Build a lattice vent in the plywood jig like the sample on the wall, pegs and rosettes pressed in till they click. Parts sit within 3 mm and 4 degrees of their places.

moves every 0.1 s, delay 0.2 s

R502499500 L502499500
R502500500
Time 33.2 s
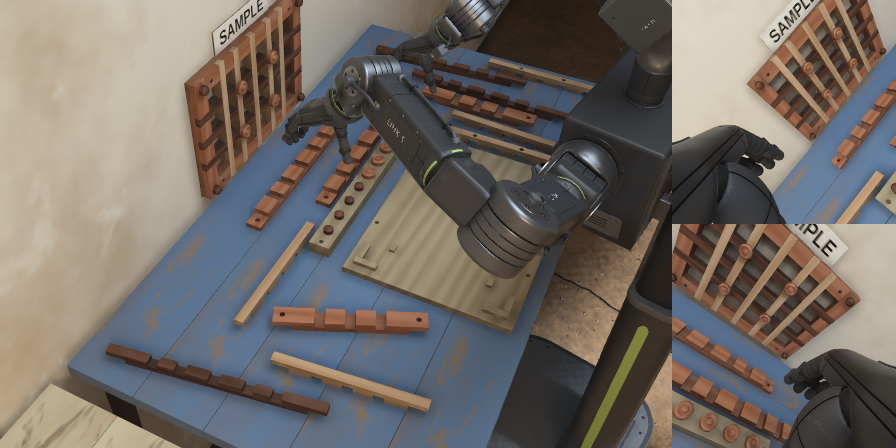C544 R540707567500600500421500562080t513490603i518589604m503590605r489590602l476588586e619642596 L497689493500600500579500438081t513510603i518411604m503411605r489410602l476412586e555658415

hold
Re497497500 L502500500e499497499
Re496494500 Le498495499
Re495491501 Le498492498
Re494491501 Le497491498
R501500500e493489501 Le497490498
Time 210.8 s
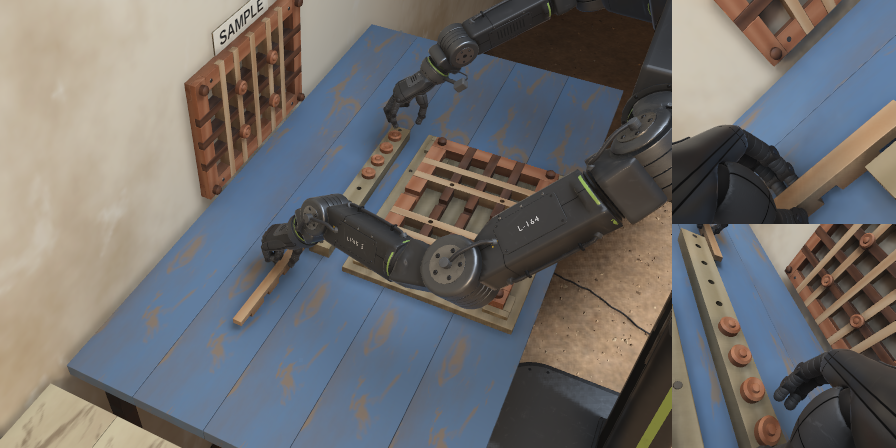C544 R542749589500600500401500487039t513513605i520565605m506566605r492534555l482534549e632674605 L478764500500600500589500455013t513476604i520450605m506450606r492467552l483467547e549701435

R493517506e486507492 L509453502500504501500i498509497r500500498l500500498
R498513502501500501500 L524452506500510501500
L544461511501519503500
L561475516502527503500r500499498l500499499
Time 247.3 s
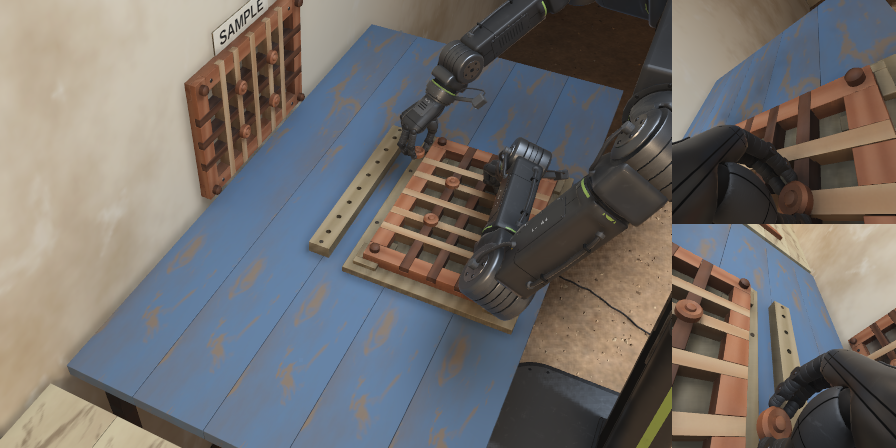C544 R546747562500600500415500448023t512520604i521555606m505556605r491535547l482535542e625670604 L589757538500600500510500401027t513482605i520442606m505443605r491464548l481465543e566715444

L502482486t500506500i500494500m500494500r500500501l500500501
L502491477t500504500m500494500r500500503l501502502e493495482
L502501478r500502505l501502505
L501508486r500500503l500501503
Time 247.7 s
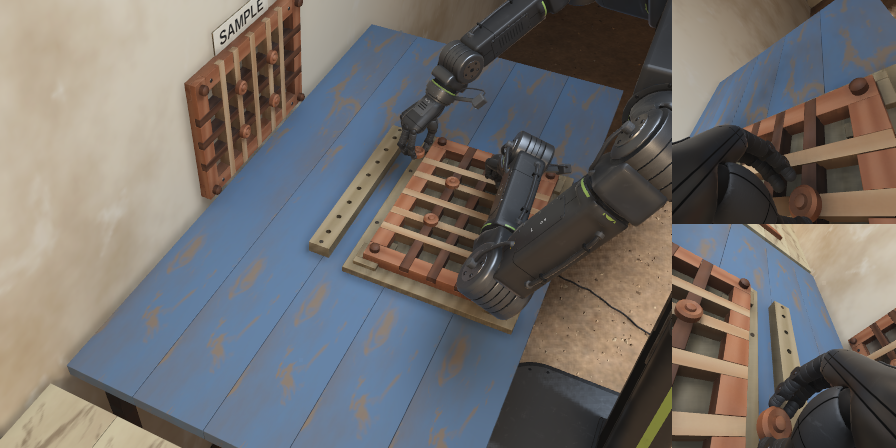C544 R546747562500600500415500448023t512520604i521555606m505556605r491535547l482535542e625670604 L589752537500600500510500401032t513484605i520439606m505439605r491464548l481465544e565715443

L501512494r500502503l500500503
L500513498r500501503
L501510499
Ll500500501
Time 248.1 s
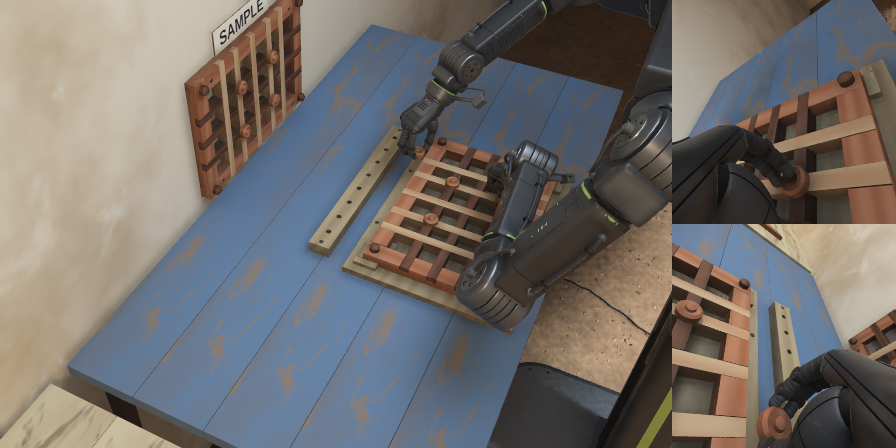C544 R546747561501600500415500448023t512520604i521555606m505556605r491535547l482535542e625669604 L590754531500600500510500401039t513486605i520435606m505435605r491465552l481466548e564714438

L500504498i501499500r500500501
L500498498
L500491499t499500500i501498501l501500501
L499484497
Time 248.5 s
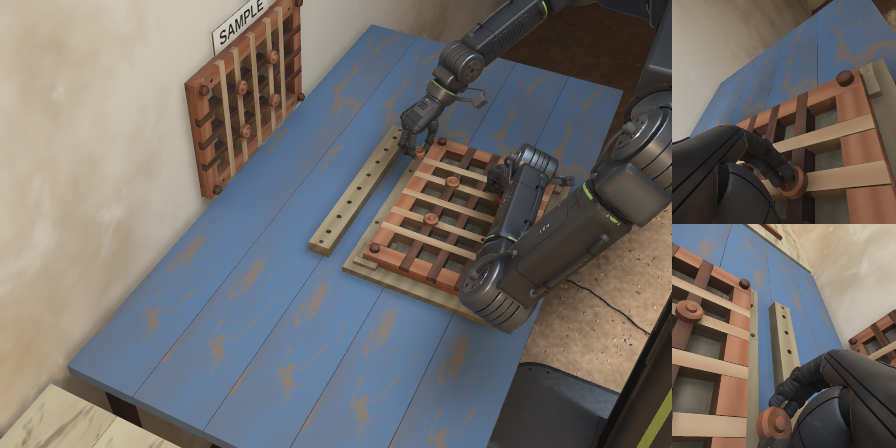C544 R546747561501600500415501448023t512520604i521555606m505556605r491535547l482535542e625670604 L590754531500600502510502401039t513487605i519435605m505435605r491466555l481467549e564714437

L491482484i500500501
R502499498 L480486469i500501500l500501500
R506499490 L470492455
R511499480 L465496449
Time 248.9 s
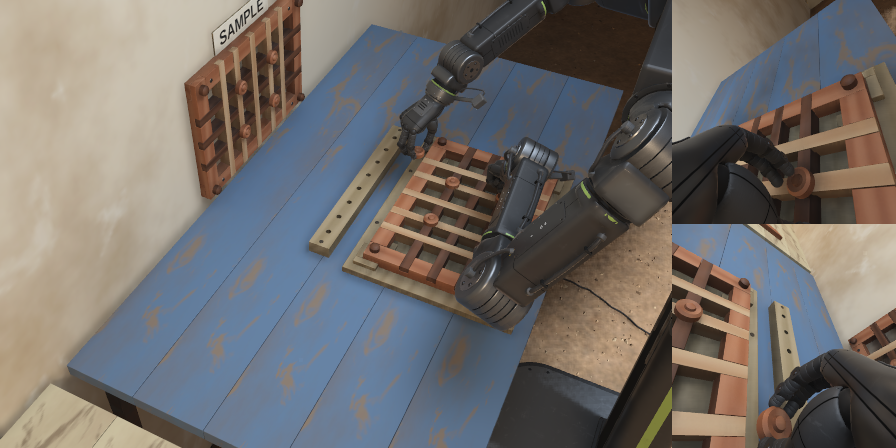C544 R546747562500600500415500447023t512520604i521555606m505556605r491535547l482535542e625670604 L589751530500600500510500401040t512487605i520434606m505435605r491466555l482467550e563713437

R519499466 L463498446
R525499455 L463499445e487461442
R530500446 L463500445
R532500443 L463500445
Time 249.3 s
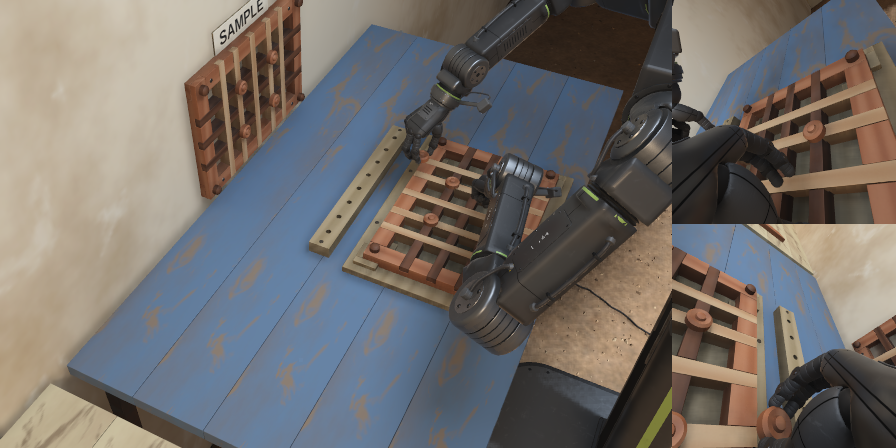C544 R550747555501600500415501448023t512520604i521555606m505556605r491535547l482535542e626672604 L576749512500600501510501401039t512487605i520435606m505435605r491466555l482467550e557702414

R533500442 L463500446
R533499442 L463500446
R533500442 L463500446
R532501444e492528481 L464500447
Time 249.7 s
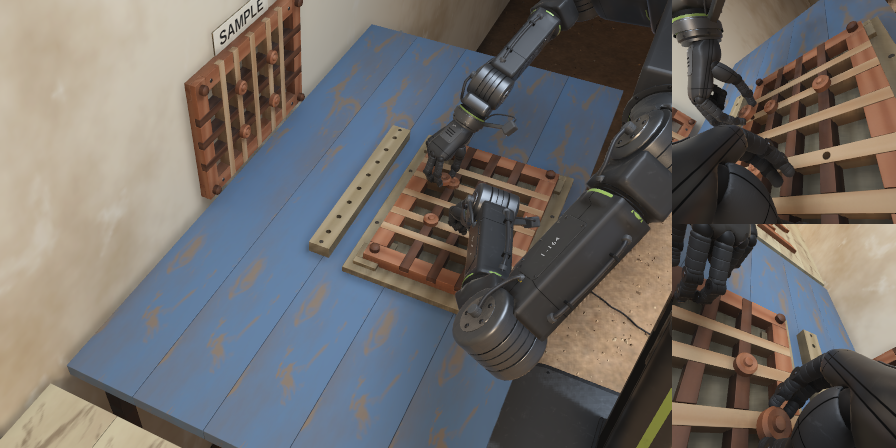C544 R559747538501600501415501448023t512520604i521555606m505556605r491535547l482535542e627678602 L565749496500600501510501400039t512487605i520435606m505435605r491466555l482467550e556690400

R529506449e492528479 L466500451
R525510458e494526480 L471499458
R517515472t499513497i498492498m501494498r500501500e498522484 L477500468
R510516486e500514490 L484500477
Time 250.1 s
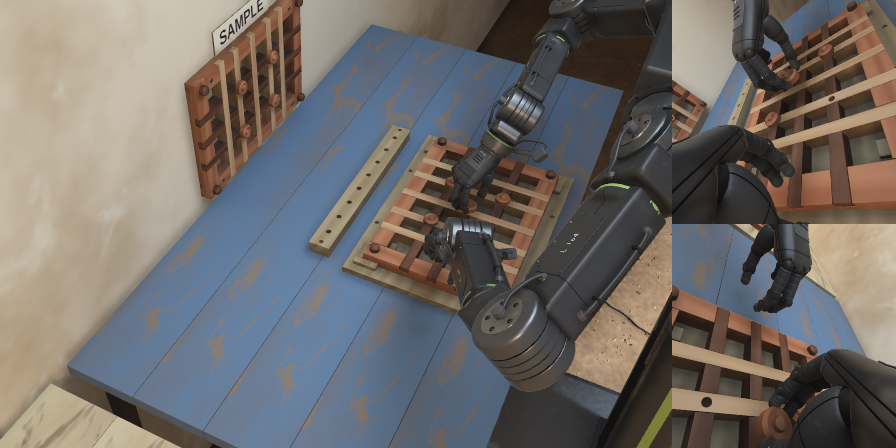C544 R571748517500600500415501448023t512520604i521555606m505556605r491535547l482535542e625691594 L551749476500600501510501400039t512487605i520435606m505435605r491466555l482467550e559672385

R504512496 L492499488
R502506499
hold
Rt502514497i498493498
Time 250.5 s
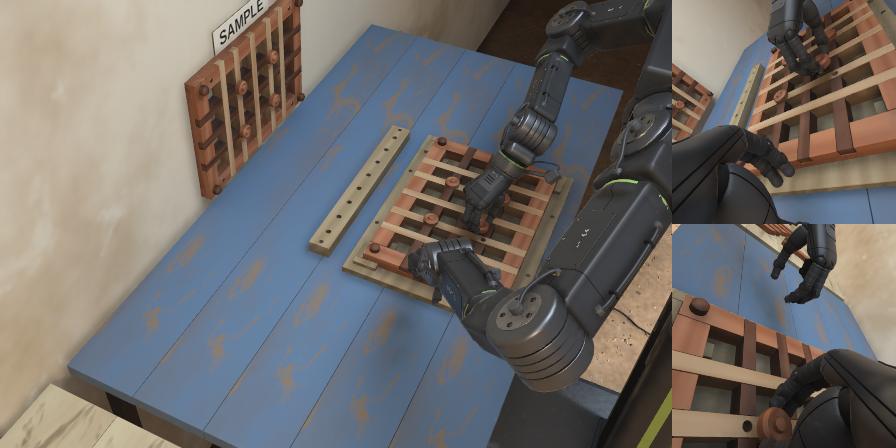C544 R574753512501600500415501448023t511520604i520554606m506556605r492536547l482535542e625694592 L545749469500600501510501401039t512487605i520435606m505435605r491466555l482467550e560668383

L501500500
hold
hold
hold
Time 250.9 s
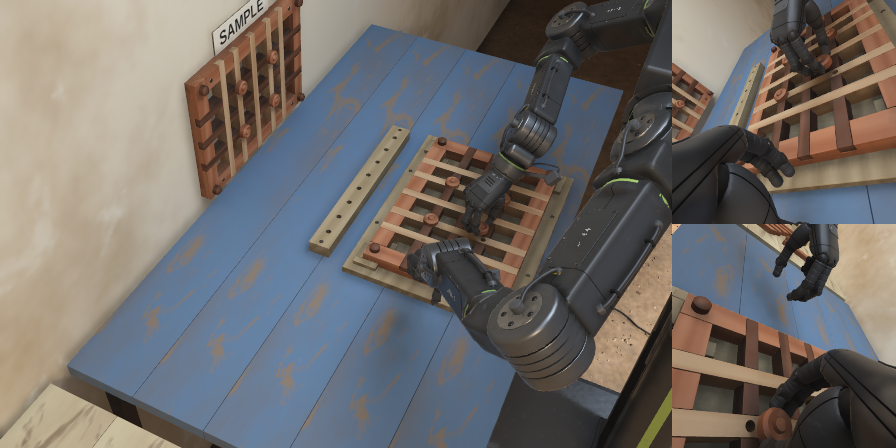C544 R574753512501600500415501448023t511520605i520555606m506556605r492536547l482535542e625695591 L545749469500600500510500401039t512487605i520435606m505435605r491466555l482467550e560668383

R501500501
R501500502t503514497 L502499501
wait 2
L502499501
hold
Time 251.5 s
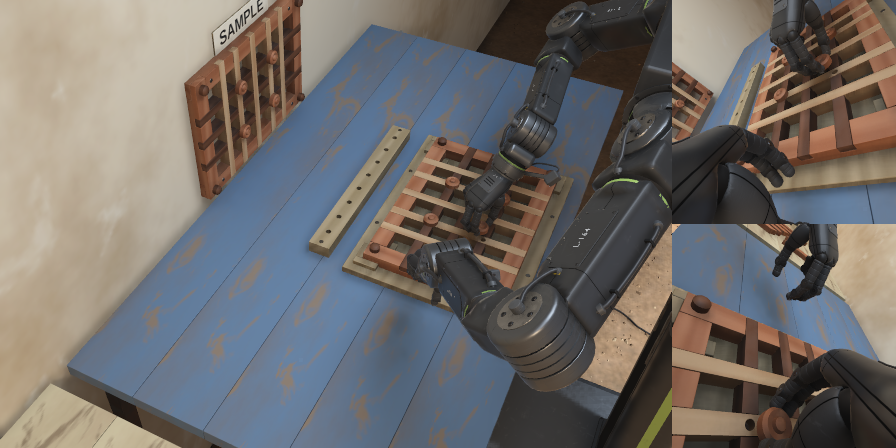C544 R574753512501600500415501448023t512520605i519555606m506556605r492536547l482535542e625694592 L545749469500600500510500401039t512487605i520435606m505435605r491466555l482467550e560668383

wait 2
R502500499
R503501497500500501500
R504501496
R505501495
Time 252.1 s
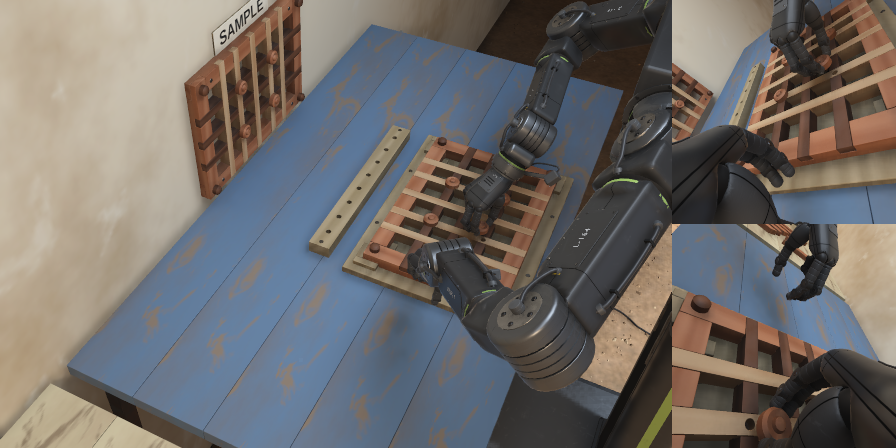C544 R574753512501600500415501448023t512520605i519555606m506556605r492536547l482535542e625694592 L546749469500600500510500401039t512487605i520435606m505435605r491466555l482467550e560668383

R505501495
R505502494
R504503496
R503503497
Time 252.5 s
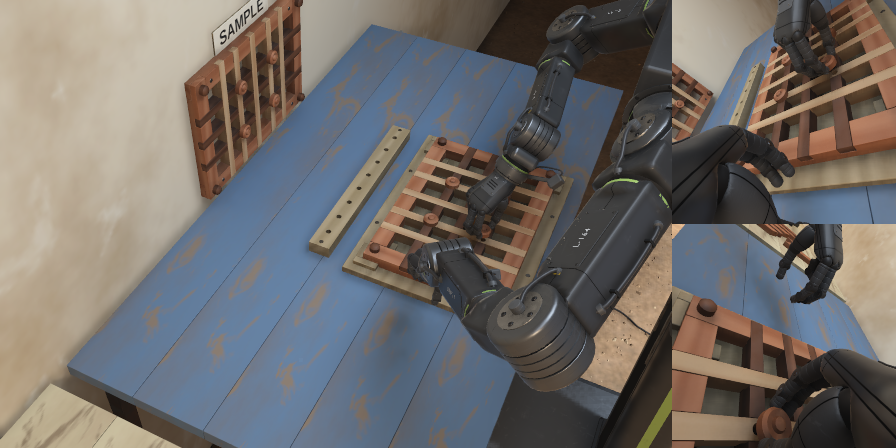C544 R575754510500600500415500448023t512520605i519555606m506556605r492536547l482535542e625696590 L546749469500600500510500401039t512487605i520435606m505435605r491466555l482467550e560668383

R502503499
R502503500
R501504501
R501504501
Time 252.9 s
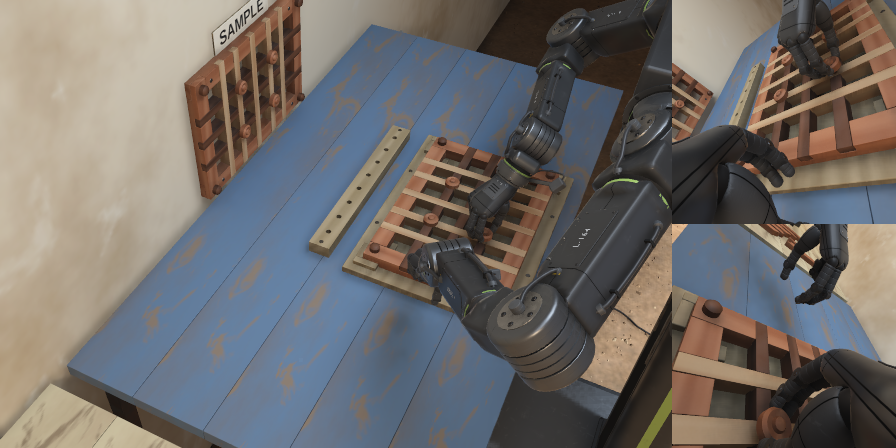C544 R575755509500600500415500448023t512520605i519555606m506556605r492536547l482535542e625697590 L546749469500600500510500401039t512487605i520435606m505435605r491466555l482467550e560668383

R501504501
R501504500
hold
hold
